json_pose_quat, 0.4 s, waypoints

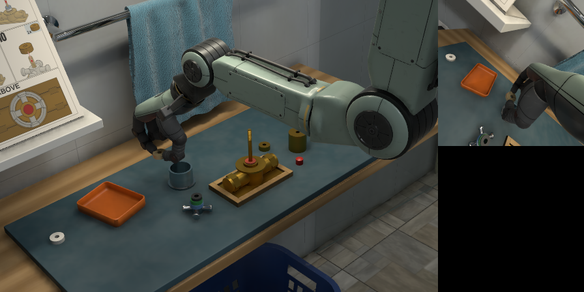R 581 -85 110, 2 -1 -100, 98 -21 2, 10, tips 23 35 129, 24 75 130, 8 54 76, -13 52 68. Camera -98 792 814, 45 -72 -53, -87 -50 -6
{"arm": {"position": [0.581, -0.085, 0.110], "rotation": [0.009, 0.777, 0.629, 0.002], "gripper": 0.010, "thumb": [0.023, 0.035, 0.129], "index": [0.024, 0.075, 0.130], "middle": [0.008, 0.054, 0.076], "ring": [-0.013, 0.052, 0.068]}}

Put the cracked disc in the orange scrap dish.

{"arm": {"position": [0.641, -0.033, 0.073], "rotation": [0.009, 0.758, 0.653, 0.009], "gripper": 0.000, "thumb": [0.022, 0.038, 0.127], "index": [0.024, 0.071, 0.129]}}
